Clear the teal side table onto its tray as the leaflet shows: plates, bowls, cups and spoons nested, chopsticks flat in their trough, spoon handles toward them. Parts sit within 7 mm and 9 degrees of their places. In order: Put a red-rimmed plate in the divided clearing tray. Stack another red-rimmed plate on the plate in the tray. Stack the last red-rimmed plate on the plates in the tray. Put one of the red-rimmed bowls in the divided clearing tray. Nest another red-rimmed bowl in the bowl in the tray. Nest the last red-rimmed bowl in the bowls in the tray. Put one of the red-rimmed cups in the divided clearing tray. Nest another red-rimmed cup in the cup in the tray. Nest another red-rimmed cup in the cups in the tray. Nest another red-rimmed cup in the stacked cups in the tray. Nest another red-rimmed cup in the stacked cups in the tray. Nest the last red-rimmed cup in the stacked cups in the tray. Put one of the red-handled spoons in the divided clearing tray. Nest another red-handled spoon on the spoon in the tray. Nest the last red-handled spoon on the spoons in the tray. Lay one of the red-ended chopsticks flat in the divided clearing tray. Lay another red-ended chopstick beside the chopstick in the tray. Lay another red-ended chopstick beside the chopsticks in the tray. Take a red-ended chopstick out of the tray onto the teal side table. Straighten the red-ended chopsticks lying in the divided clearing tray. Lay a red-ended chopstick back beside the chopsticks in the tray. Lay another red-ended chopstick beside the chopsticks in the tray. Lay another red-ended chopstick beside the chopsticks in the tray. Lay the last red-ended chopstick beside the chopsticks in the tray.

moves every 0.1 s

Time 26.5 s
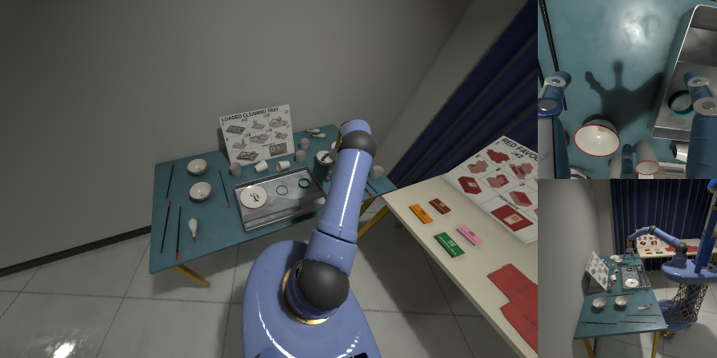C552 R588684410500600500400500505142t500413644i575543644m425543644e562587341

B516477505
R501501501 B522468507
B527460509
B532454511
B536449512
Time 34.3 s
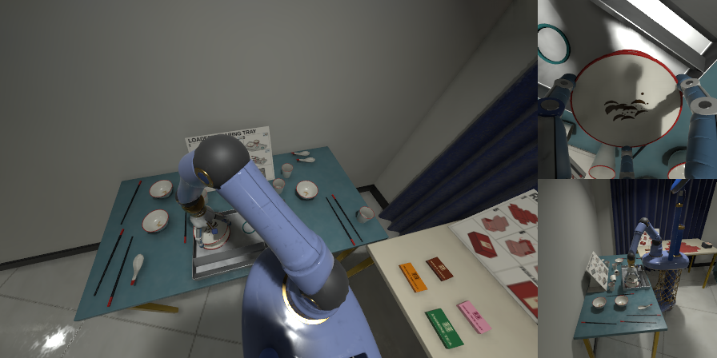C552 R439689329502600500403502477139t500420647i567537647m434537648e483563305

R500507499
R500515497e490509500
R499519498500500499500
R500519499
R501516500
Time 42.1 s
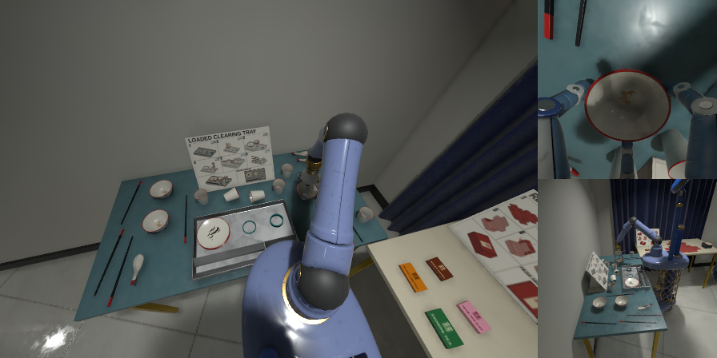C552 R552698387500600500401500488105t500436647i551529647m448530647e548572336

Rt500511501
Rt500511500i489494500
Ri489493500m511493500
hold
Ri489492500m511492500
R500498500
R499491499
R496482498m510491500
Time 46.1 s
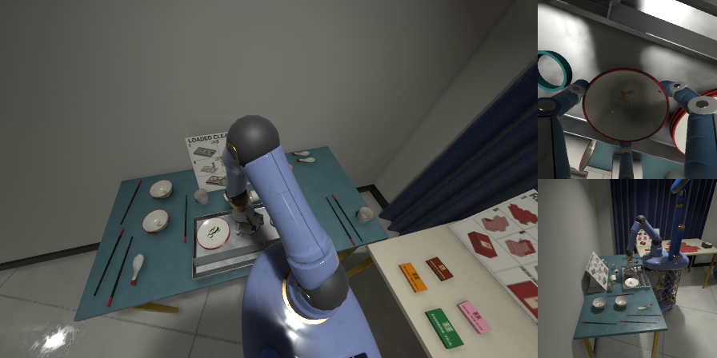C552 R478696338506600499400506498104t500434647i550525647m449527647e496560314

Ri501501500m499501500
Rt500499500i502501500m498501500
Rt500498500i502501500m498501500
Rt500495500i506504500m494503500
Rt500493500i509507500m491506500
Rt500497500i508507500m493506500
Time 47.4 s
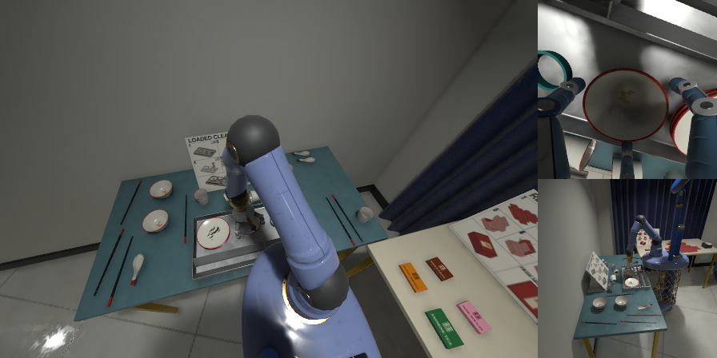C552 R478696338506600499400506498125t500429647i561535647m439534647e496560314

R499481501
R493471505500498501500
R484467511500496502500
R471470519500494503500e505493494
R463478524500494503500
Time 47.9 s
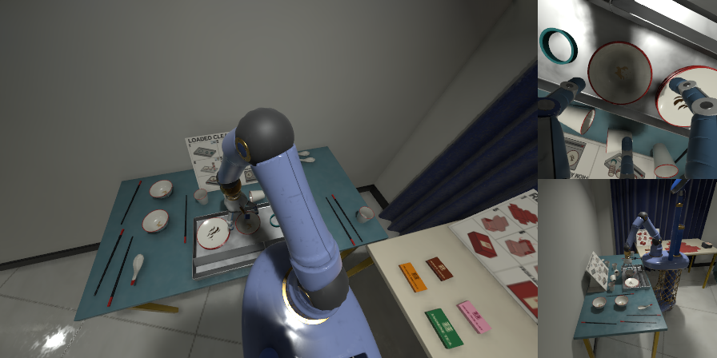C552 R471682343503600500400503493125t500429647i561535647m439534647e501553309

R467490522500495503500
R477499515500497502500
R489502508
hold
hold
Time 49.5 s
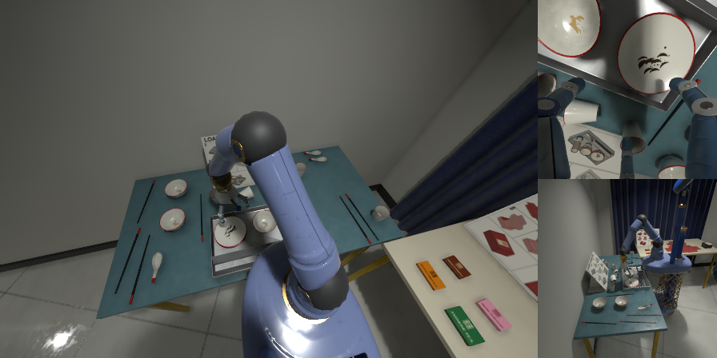C552 R460680349500600500401500488125t500429647i561535647m439535647e501557312

B507550501
B507553501
B508556500
B508556500
B508556500
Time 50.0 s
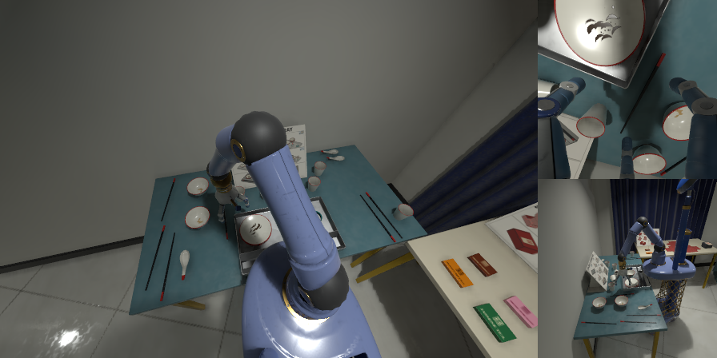C552 R461680349500600500401500488125t500429647i561535647m439535647e502557312

B508555500
R500500500 B507553500
B507550500
B506545500
B506540500
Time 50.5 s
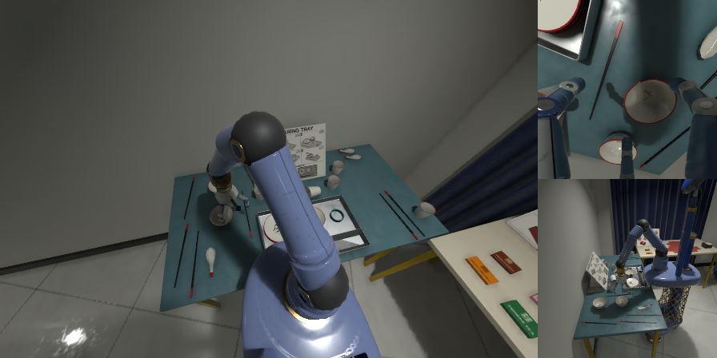C552 R461680349500600500401500488125t500429647i561535647m439535647e501557312

B505535500
B504530500
B503523500
B502515500
B501508500
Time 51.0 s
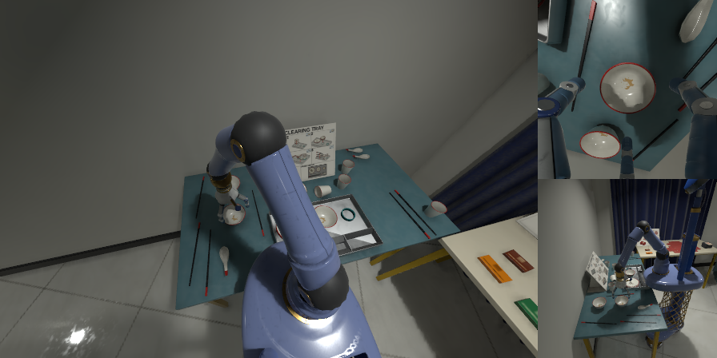C552 R461680349500600500401500488125t500429647i561535647m439535647e500557312

hold
hold
R500501500
R500508500
R500517501
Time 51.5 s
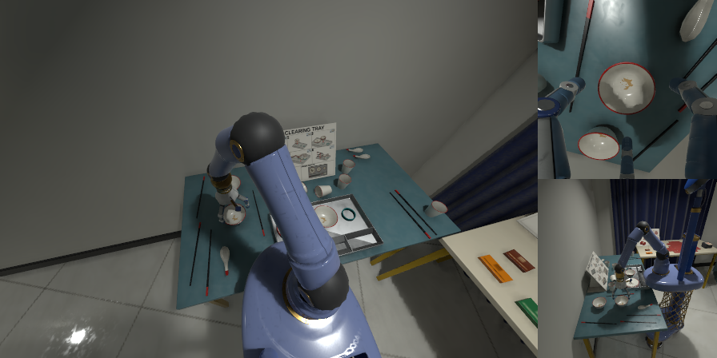C552 R460682349500600500401500488125t500429647i561535647m439535647e498557313

R500523501
R500525500
R500524500
R500522500
R500518500
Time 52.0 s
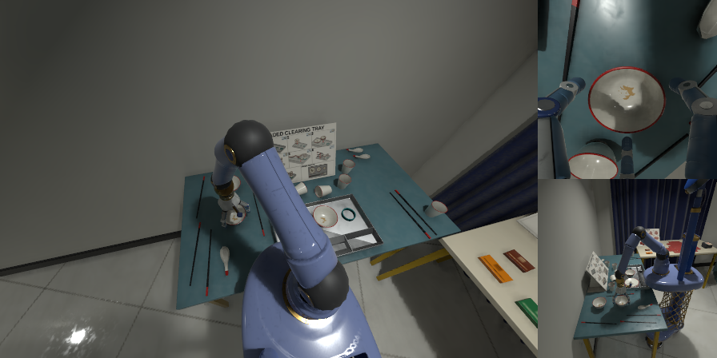C552 R460695350500600500401500488125t500429647i561535647m439535647e494565318

R501513499
hold
hold
R500500500
Rt500503500i499499500m502500500
Rt500508500i494496500m507497500
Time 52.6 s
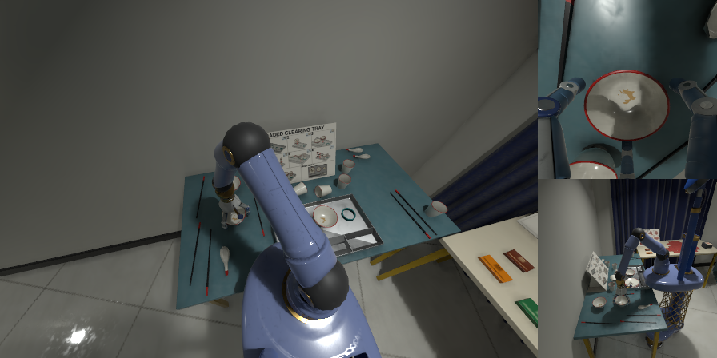C552 R460698350500600500401500488124t500430647i561535647m439535647e492567319

Rt500511500i491495500m510495500
Rt500509500i491495500m509495500
Rt500506500i497498500m503498500
Rt500493500i501500500
Rt500497500i495497500m506496500
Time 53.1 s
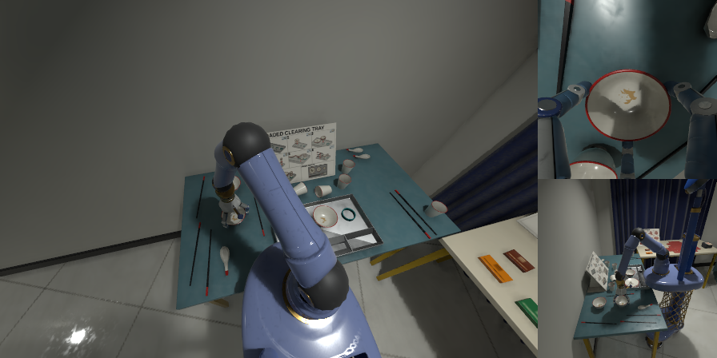C552 R460698350500600500401500488107t500439647i553531647m447531647e492567319

Rt500504501i488493500m512493500
Rt500510501i484491500m515491500
Ri486493500m514493500
hold
hold
R501492500
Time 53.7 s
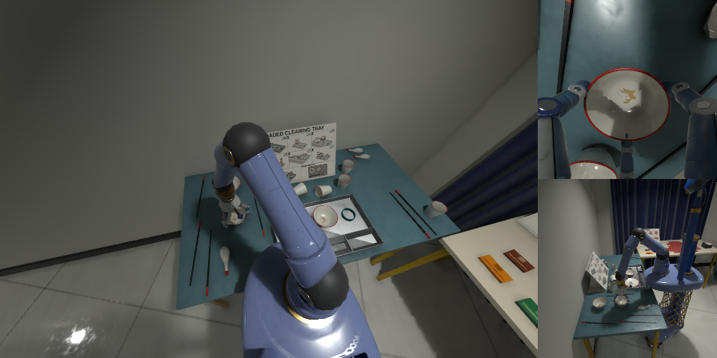C552 R461697350500600500401500488103t500437647i551529647m450528647e492567319

R504483501
R514474502
R525470504
R539470507500501500500
R549474508499502499500
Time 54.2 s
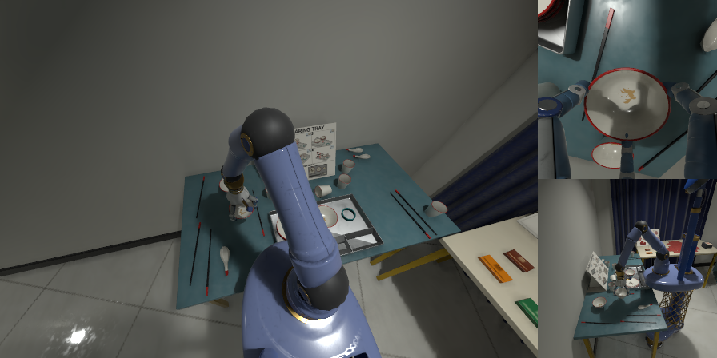C552 R473684352500600501401500489103t500437647i551529647m450528647e503557315

R554479507499502499500
R556482505499502499500
R558485503500502498500
R559488502500502498500
R559490501
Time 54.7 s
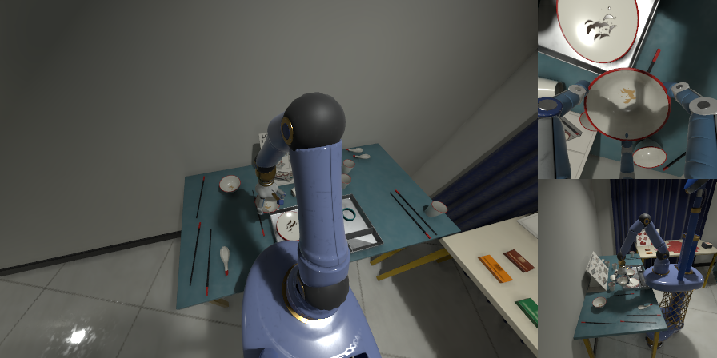C552 R501676354501600501400501492103t500437647i551529647m450528647e521548310

R559491499499502499500
R559493497499502498500
R559495495500502498500
R559496494500502499500
R559497492500502499500
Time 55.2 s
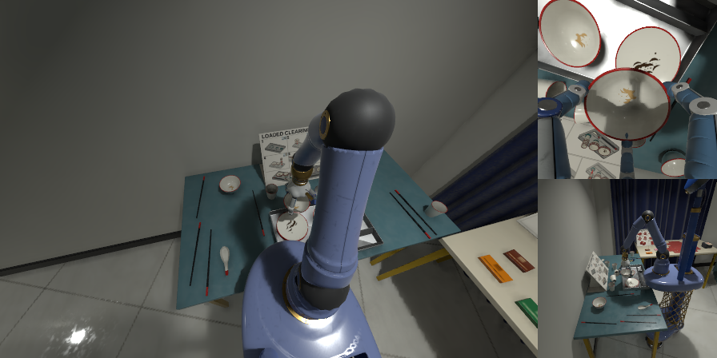C552 R535673352502600500400502495103t500437647i551529647m450528647e534544305

R559499491500502498500
R558501489500502498500
R555505488e517502501
R549510488500501499500
R535513491
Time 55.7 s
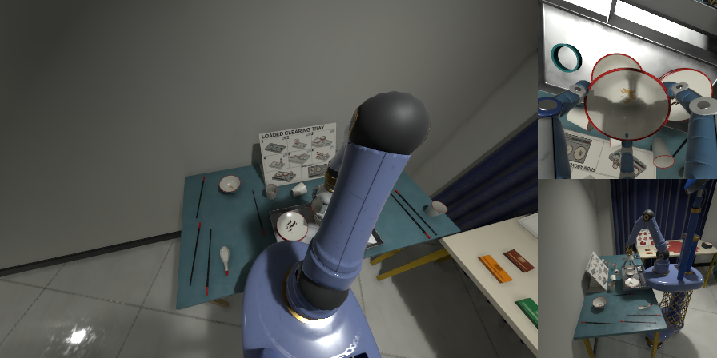C552 R564676347504600500400504498103t500437647i551529647m450528647e545545304

R521513494
R509508497
hold
R500500500
hold
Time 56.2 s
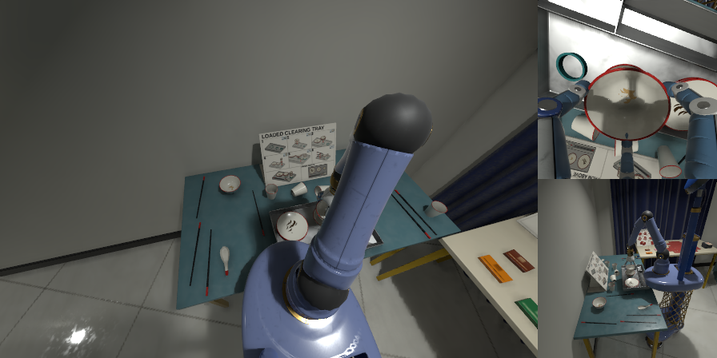C552 R567679346504600501400504498103t500437647i551529647m450528647e548547307

R500501501499500499500
R501509504500500499500
R502519507
R502525505
R501526501500500499500
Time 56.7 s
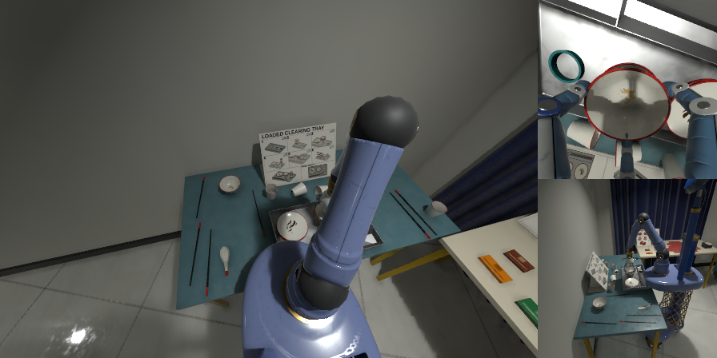C552 R568686348505600500400505498103t500437647i551529647m450528647e550551313

R500522499
R500516500
R500509500
Rt500506500i490495500m510495500
Rt500502500i497498500m503498500
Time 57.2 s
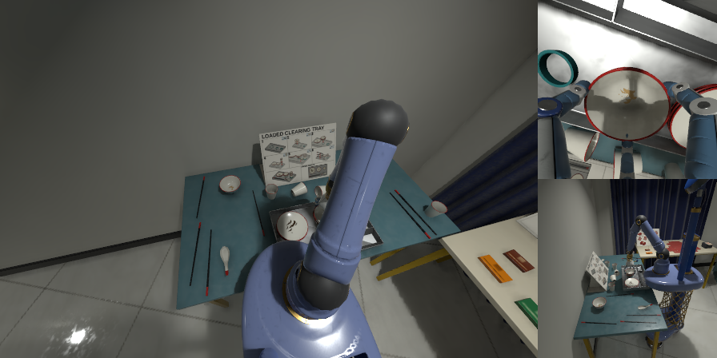C552 R568693348505600501400505498103t500438647i551529647m450528647e552555319

Rt500499500i501500500m499500500
Rt500498500i501500500
Rt500498500i501501500m499500500
Rt500497500i501501501m498501501
Rt500495500i505503501m493504501
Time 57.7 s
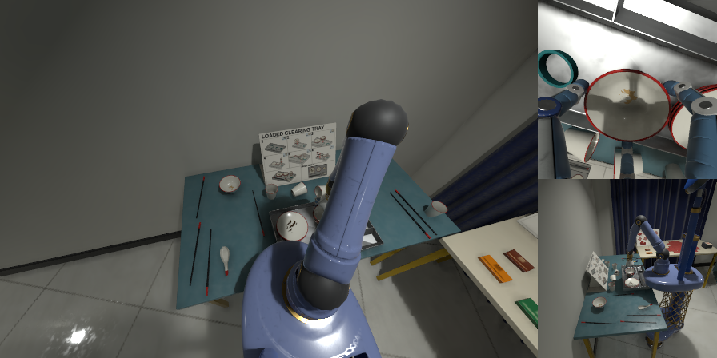C552 R568693348506600501400506498110t500434647i554531647m447530647e552555319

Rt500493499i508505500m489507500
Rt500496499m490507499
Rm495503499
Rm500500499
Rm502499500
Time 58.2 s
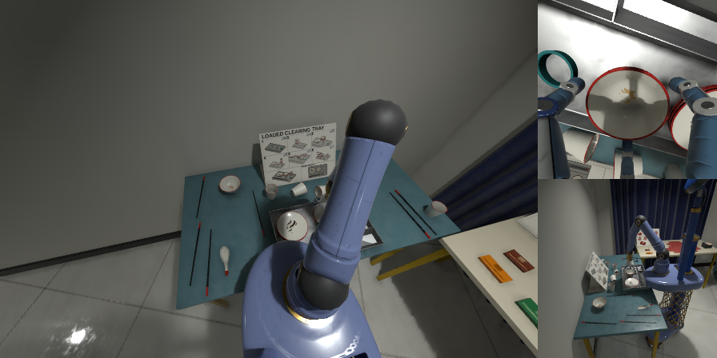C552 R568693348506600500400506498126t500429646i561535647m438536646e551556319

hold
hold
hold
R500491500
R497483501
R485481507
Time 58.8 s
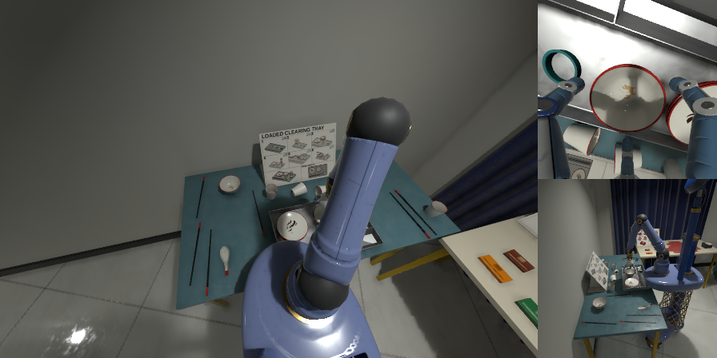C552 R568690348506600501400506498126t500429646i561535647m439535646e550553317

R471483514500501501500
R458487520500502501500
R450491523500503501500
R445494525500504501500
R444496526500504501500
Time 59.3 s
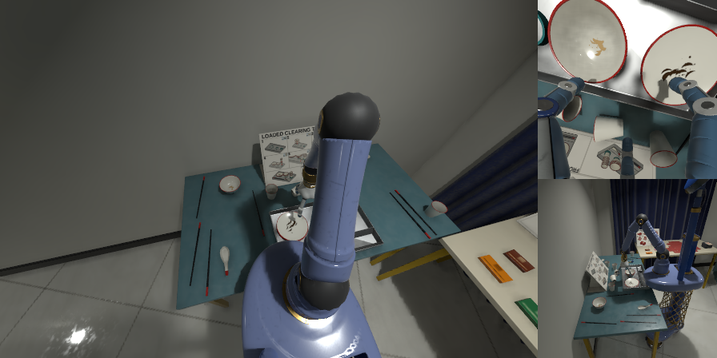C552 R542683359505600500400505503126t500429646i561535647m439535646e537551316

R445498525500503501500
R445500525500503501500
R445500525500504501500
R445500526501504502500
R445500526501504502500
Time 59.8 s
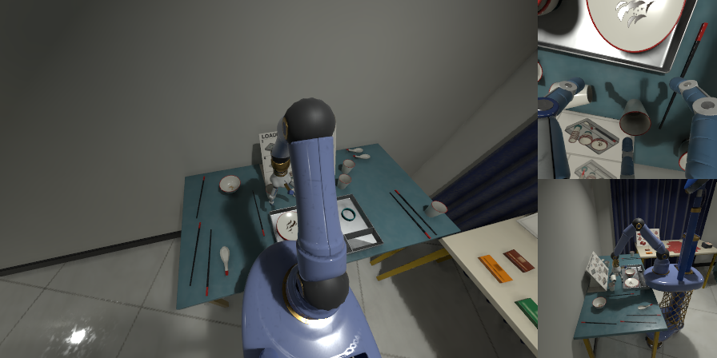C552 R513683372503600500401503510126t500429646i561535647m439535646e522556322

R445500525501504501500e470516510
R445500525501503501500e470518509
R445501525501503501500e472520510
R445501525501504502500e474523511
R445500525501504502500
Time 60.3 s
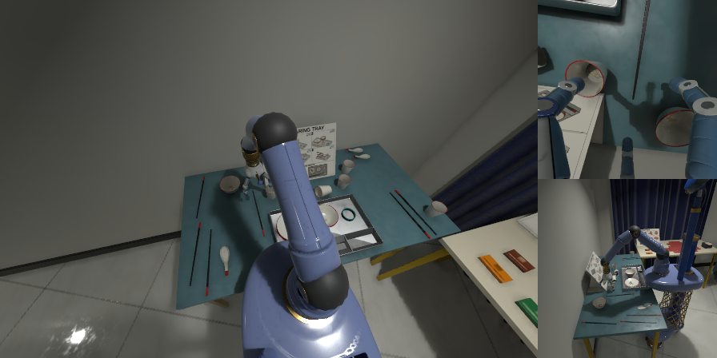C552 R483683385502600499402502517126t500429646i561535647m439535646e506566328

R445500525501503501500
R445500525501503501500
R447502524501503501500
R451504522501502502500
R463506517501501501500
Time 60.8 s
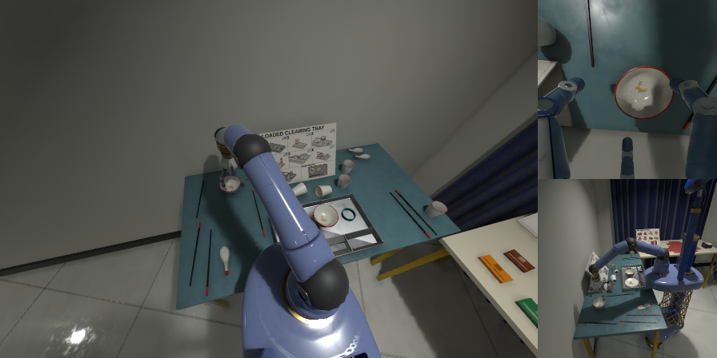C552 R458683396501600499402501522126t500429646i561535647m439535646e493585334

R477507512
R489505506
hold
R500500501501500501500
hold
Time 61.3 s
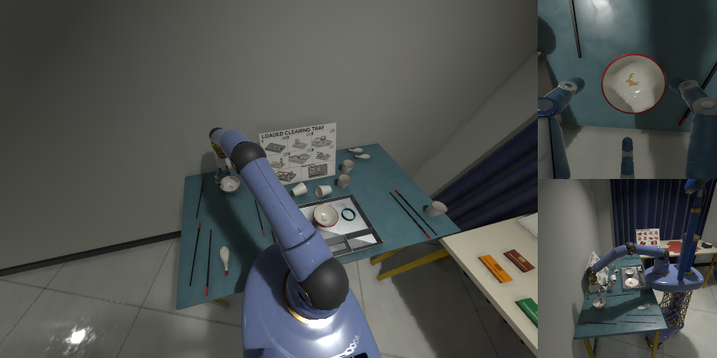C552 R451685400500600500403500522126t500429646i561535647m439535646e490592335

R500501499
R498507492
R495513486
R496520489
R498523495
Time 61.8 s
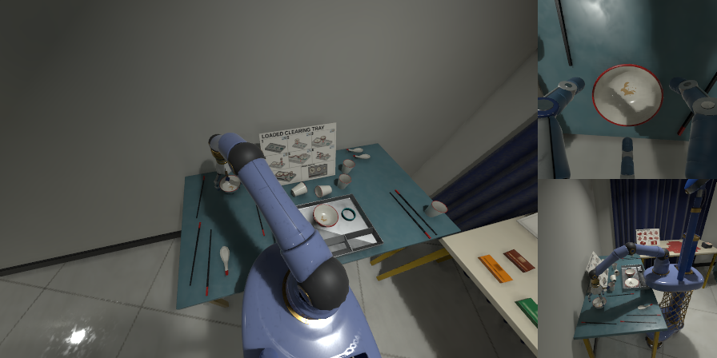C552 R450692396500600500403500522126t500429646i561535647m439535646e489592334

R500522498
R500515499
R500508499
hold
hold
Rt500503500i498499500m503498500
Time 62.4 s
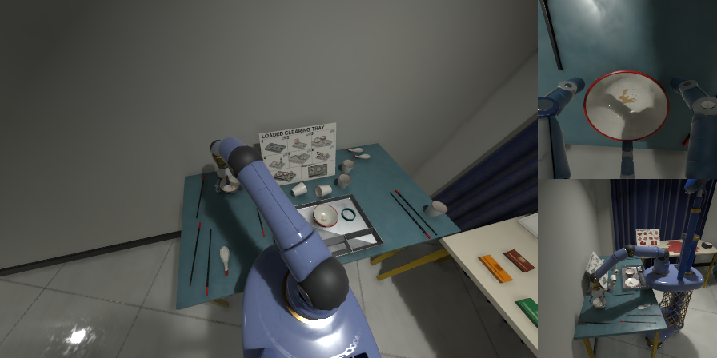C552 R450697395500600500403500523126t500429646i561535647m439535646e488596335

Rt500509500i493496500m508495500
Rt500512500i490494500m511493500
Rt500510500i490495500m505497500
Rt500506500i496498500m505497500
Rt500495501m504498501
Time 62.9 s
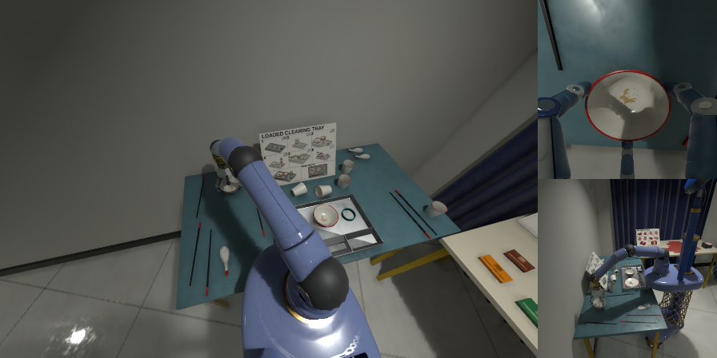C552 R450697395500600500403500523105t500440646i552531647m447531646e488595335

Rt500499501i493495500m511494500
Rt500505501i486492500m516491500
Rt500509501i484492500m516491500
Rm515493500
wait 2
R502491500
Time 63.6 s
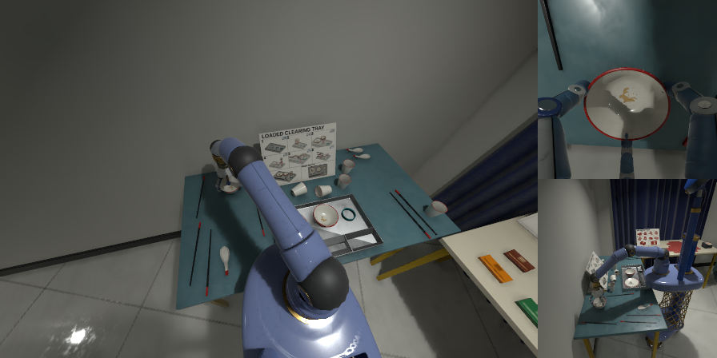C552 R450697395500600500403500522103t500437647i551528646m450528647e488595335

R505482499
R515473494
R526467490
R539467484
R549471480
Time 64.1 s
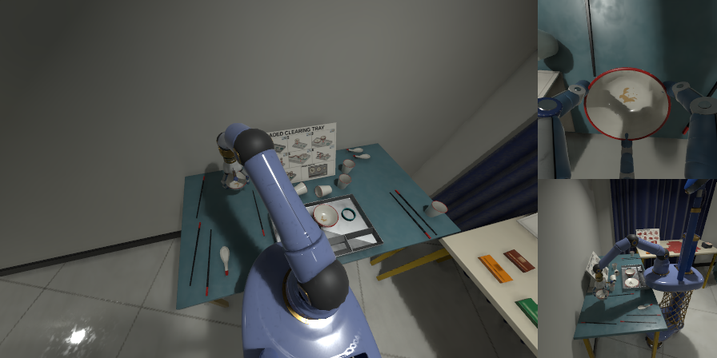C552 R460684391500600501403500522103t500437647i551528646m450528647e495579331

R554477478499499499500
R557481477e526463482
R557484477
R558486476498500499500
R559488476
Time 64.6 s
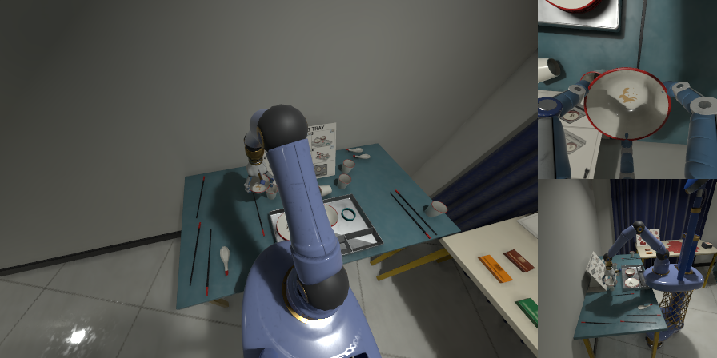C552 R492674378500600500402500521103t500437647i551528646m450528647e510559321

R558490476
R558491476499499498500
R559493476
R559494476
R559495476
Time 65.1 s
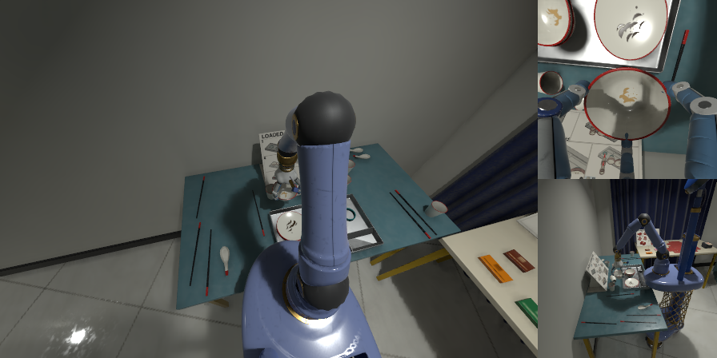C552 R523670366502600501402501520103t500437647i551528646m450528647e525548312

R559496476499500499500
R559498475
R558500476499499499500
R557502476
R555505477
